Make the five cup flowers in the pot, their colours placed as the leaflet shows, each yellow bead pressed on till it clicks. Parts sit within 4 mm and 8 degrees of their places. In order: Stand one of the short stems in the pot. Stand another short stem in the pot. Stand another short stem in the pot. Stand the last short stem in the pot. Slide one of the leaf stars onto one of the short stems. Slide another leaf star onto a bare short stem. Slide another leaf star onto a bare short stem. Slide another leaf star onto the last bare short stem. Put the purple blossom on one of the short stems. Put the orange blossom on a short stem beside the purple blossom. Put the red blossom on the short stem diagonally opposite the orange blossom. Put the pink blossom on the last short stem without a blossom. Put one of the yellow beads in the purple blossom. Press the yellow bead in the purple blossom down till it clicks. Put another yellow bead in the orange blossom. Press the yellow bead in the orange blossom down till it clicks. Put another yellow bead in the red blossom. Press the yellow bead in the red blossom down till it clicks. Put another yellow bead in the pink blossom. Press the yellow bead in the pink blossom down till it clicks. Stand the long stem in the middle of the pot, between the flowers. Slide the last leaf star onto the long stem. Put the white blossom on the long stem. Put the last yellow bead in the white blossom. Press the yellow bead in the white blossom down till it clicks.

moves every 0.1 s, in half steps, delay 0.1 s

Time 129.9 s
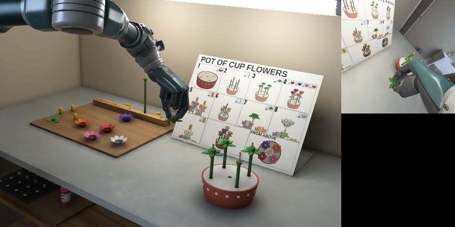C520 R510597509499600499591500459008t515533624i524554626m506557626r490542558l479541552e456520446

R565476411501520498500
R565476411501520498500
R565476411498520499500
R565478411498518499500
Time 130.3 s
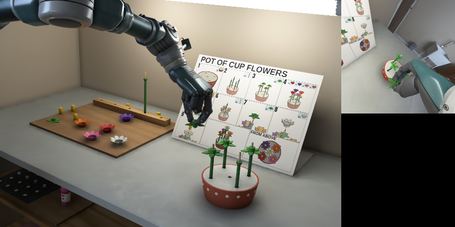C520 R524592490499600499584500446008t515533624i524554626m506557626r490542558l479541552e453516441

R565478411500516500500
R563480410500514500500
R561484416501514498500t501506498r500500501l500500501
R553496426499512497500
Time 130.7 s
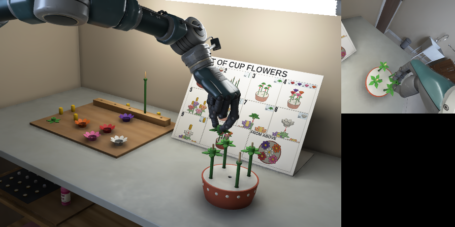C520 R538588471499600500578501437008t515533624i524554626m506557626r490542558l479541553e452515440

R543506441498508499500t501508498m500496498
R526514465t501509498i499496499m499495498r500501499l500500499
R510516485r500501498l500501498
R501510496t501506499i499497499m500496498
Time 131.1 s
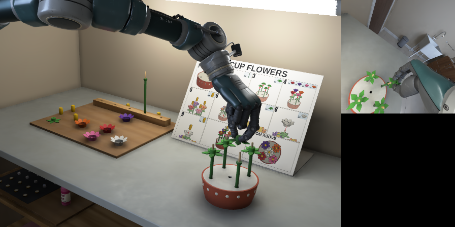C520 R545591463499600499576500435007t515534624i525555626m506557626r490542558l478541553e453517442

Rl501500500
Rr500499501
Rt500506498
hold
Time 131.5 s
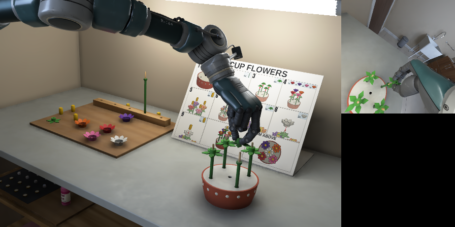C520 R545591462499600499576500435008t516533625i524555626m507556625r490542558l479541552e454517442

hold
R495500502
hold
hold
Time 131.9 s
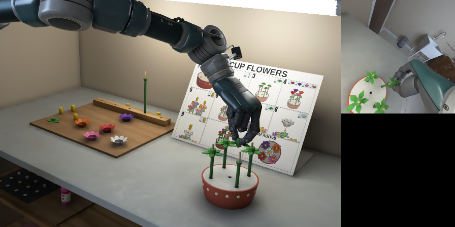C520 R545592463499600499576500435008t516533624i524554626m507556625r490542558l479541552e454517442

R497498501
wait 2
R497500501503500499500
R498504499503498499500
R499508497503496497500
R500508496503494497500t499507498m499497499l500500501
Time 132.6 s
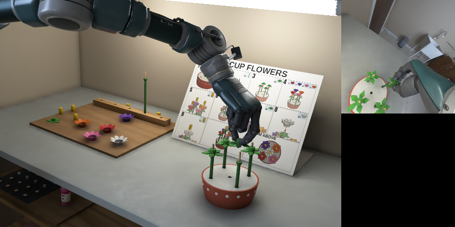C520 R545592463500600500576500435008t516533624i524554626m507556625r490542558l479541552e454517442

R499508497505494498500
R499508497503494497500
R498508499503496497500
R498510499
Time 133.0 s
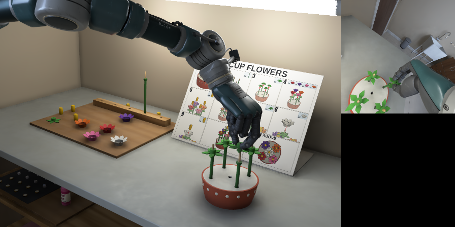C520 R545594462502600503579500439007t515533624i524554626m506557626r490542558l478541553e453517440

R497510501
R497510501
R497510501
R497510501
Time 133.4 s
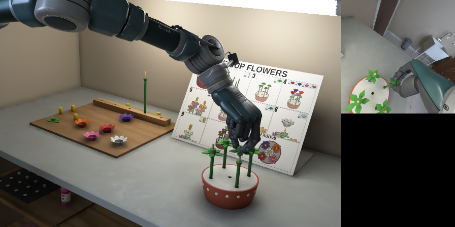C520 R546597462502600504579501439007t515534624i524554626m506557626r490542558l478541553e453517441

R497510501
R497510501
R497510501
R496510500
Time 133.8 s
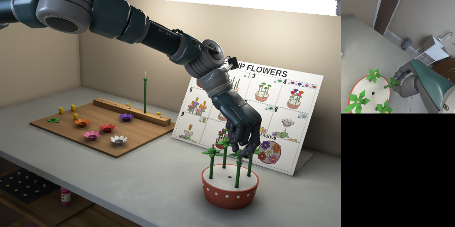C520 R546599462502600504579501439007t515534624i524554626m506557626r490542558l478541553e454518442

R496510500
R497510501
R497508501
R498508499t499506499
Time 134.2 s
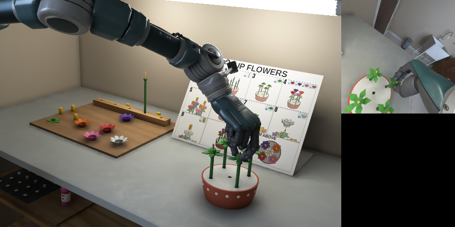C520 R546602462502600504579501439007t515534624i524554626m506557626r490542558l478541553e454519442

R496506499t499503499i499499499m500498499
Rt501500500i500501500m500499500
Rt500499500m500501500
Rt500499500i500502500m500502500
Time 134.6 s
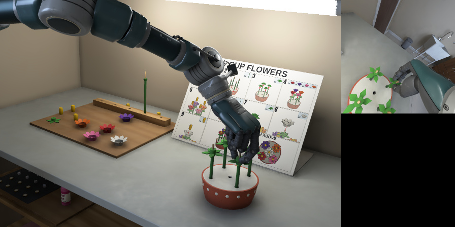C520 R545603462502600504579501439009t515532624i524555626m506557626r490542558l478541553e454519442

Rt500498500i500502500m500503500
Rt500497500i500503500m500504500
R497498501t500492500i500512500m500511500r500500502l500500502
Rt500494500i500510500m500509500r500500503l500500503
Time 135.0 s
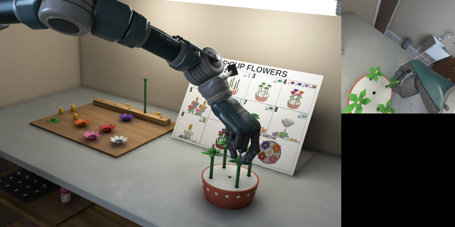C520 R546603462502600504579501439014t515530624i524558626m506560625r490542558l478541553e454519443

Rt500497500m501506500r500500504l500498505
Rr500500503l501498503
Rt500501500l501499503
Rm500499500r500500502
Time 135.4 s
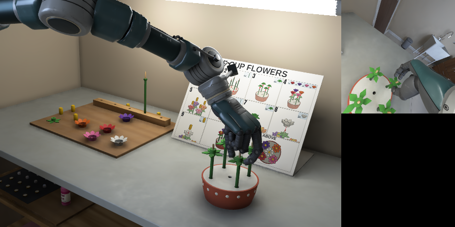C520 R546603462502600504579501439027t515526624i524567626m507568625r490542563l479539559e454519443

hold
Rr500500502l500500501
Rr500499501
R497492501r500499501e502510501
R497480501r500499501
R496464500
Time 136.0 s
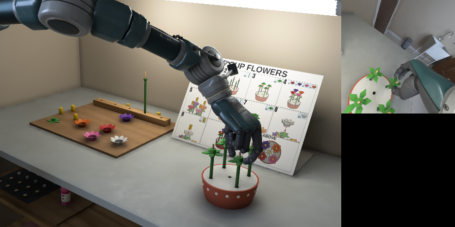C520 R546601462502600504579501439026t515526624i524567626m506567625r490541565l479539559e454519442

R496450500
R497452501
R497464501
R497480501
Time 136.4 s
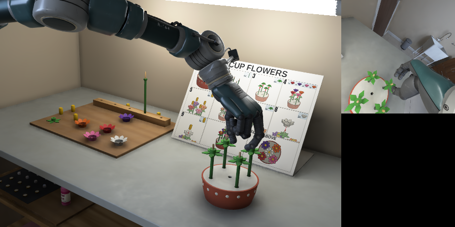C520 R546593462502600504579500439026t515526624i524567626m506567625r490540566l479539559e452517440

hold
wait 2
Rt500499500i499502500
Rt500491501i498511502m499492494
Rt500478502i496525502m499478476
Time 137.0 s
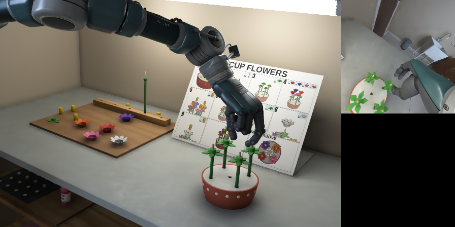C520 R546592462502600504579501439029t515524625i523570626m506565624r490540566l479539559e452516439

Rt501470500i496532499m499478461
Rt501471497i495527496m501487459
Rt500481497i494515496m501497476
Rm501499490
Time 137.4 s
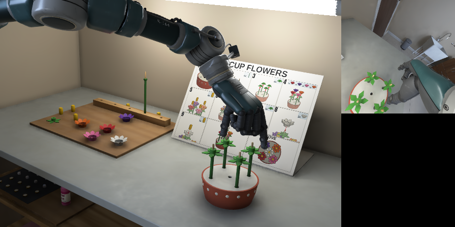C520 R546592462502600504579501439068t516492624i518604624m506544580r490540566l479539559e452516439

Rm500500495
Rt500499500m500500496
R494492504t500510501i500495501
R491482512t500516502i500489502
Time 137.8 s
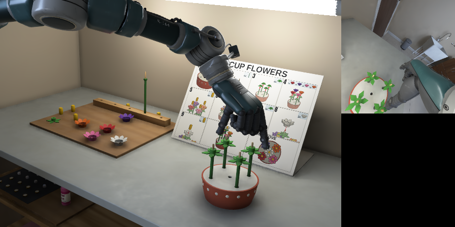C520 R545591462502600504579501439070t515489623i515604624m506544575r490540566l479539559e452516439

R478480530498498499500t500512501i500489501
R462486556498496499500t500509500i500488500
R449496579500494500500i500488500
R443508592500492500500i500495500
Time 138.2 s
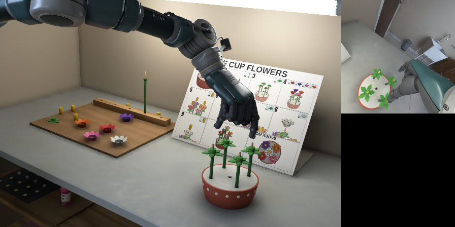C520 R539588472503600503580500441047t515505626i515589625m506544575r490540566l479539559e451515439

R439516595499490502500t500501498i500495500
R439520595499490502500t500502500
R440520593498490499500t500505500i500497500
R439520595498490499500
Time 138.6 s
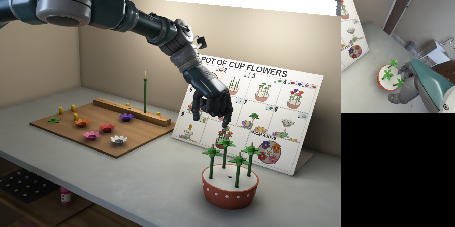C520 R527592492502600502585499447043t515506625i515584625m506544575r490540566l479539559e454516442

R439520595500488500500t500504500
R441522596499488502500t500501500i500497500m500500499
R440522593499488502500t500506500i500492500m500500497r500500498l500500498
R440522593500488500500t500501500i500501500m500500499r500500501l500499500
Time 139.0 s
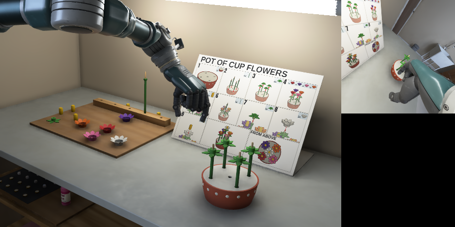C520 R515597512502600502589499454037t515510624i515580625m506544574r490540565l479539559e458522450

R440520593500486500500i500503500m500500501r500500501
R440520593498486499500l500500501
R441520591498486499500
R441522591500488500500
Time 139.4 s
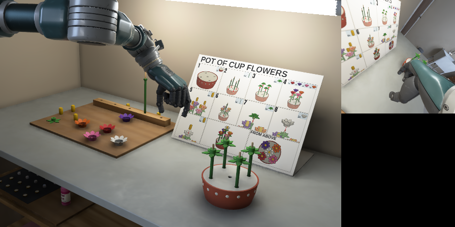C520 R503601531502600501593498463038t515511625i515583625m506544574r490540566l478539559e463531461

R440520593500488500500
R440520593500486500500
R441520591498486499500e506542575
R441520591498488499500
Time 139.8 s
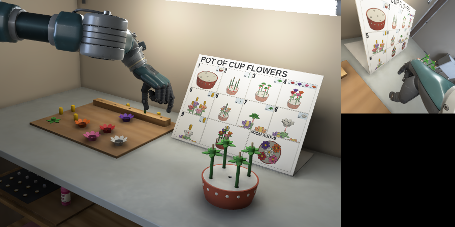C520 R491606551502600500596498472038t515511624i515583625m506544574r490540566l478539559e465541476

R440520593500490500500
R439522590500490500500
R441520591500490500500
R441522591500490500500
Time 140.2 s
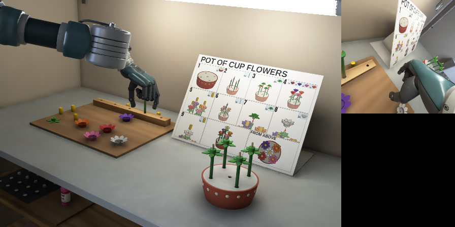C520 R480610568502600500598498478038t515511624i515583625m506544574r490540566l478539559e464547489

R441526589500490500500
R442528587500492500500
R448530577500494500500
R457532563500494500500
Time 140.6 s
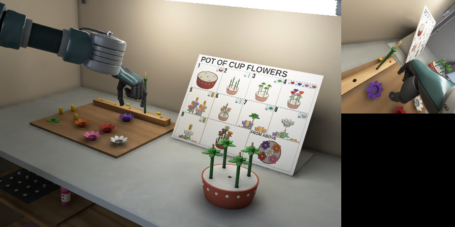C520 R468615587502600499599498484038t515511624i515583625m506544574r490540566l478539559e459555507

R472530541
R484526520
R492518505e494502511
hold
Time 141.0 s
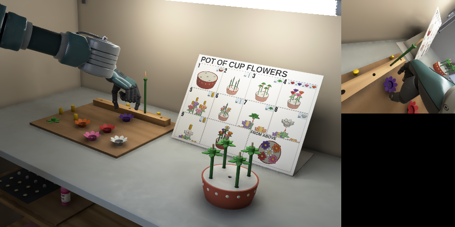C520 R464622595502600499599498486038t515511624i515583625m506544574r490540566l478539559e454560517

hold
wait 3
R499498497
R500498496
hold
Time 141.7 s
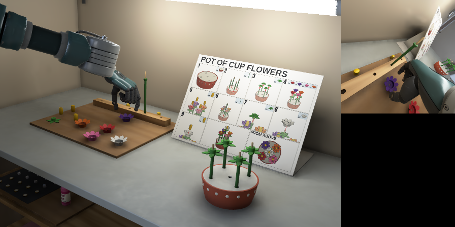C520 R464622594502600499599498486038t515511624i515583625m506544574r490540566l478539559e454560517

hold
hold
R496510499
R497522501
R497530501
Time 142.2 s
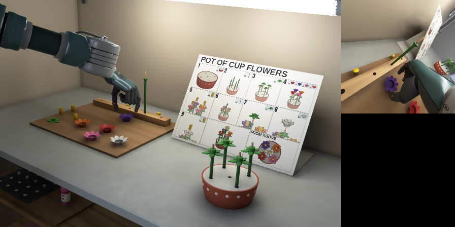C520 R464624594502600499599498486038t515511624i515583625m506544574r490540566l478539559e454560517

R498530499
R499526497
R499516497
hold
